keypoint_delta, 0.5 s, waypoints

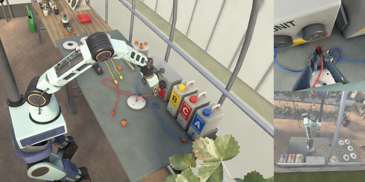R 216 949 1011, 34 92 20, 50 0 -86, 13. Base. Camera 1015, 8 68 73, 99 -11 0

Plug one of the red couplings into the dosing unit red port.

R523505508504500495498500505
